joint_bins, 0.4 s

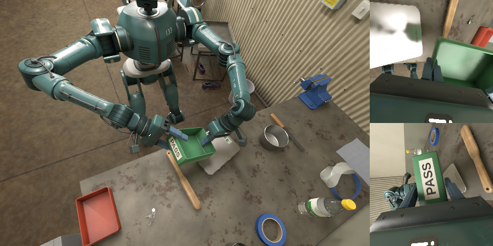R joints 110 47 -109 94 122 -20 52, 612 -105 219, 58 71 -41, -1 -49 -87, 65. L joints 101 6 -101 35 -49 80 -153, 624 10 150, -2 -49 -87, 1 -87 49, 2. Torso joints 361. Camera 810 -242 765, -41 30 -86, 43 90 11

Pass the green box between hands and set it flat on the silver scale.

129 129 128 129 128 128 128 174 128 128 128 128 128 128 128 3 128
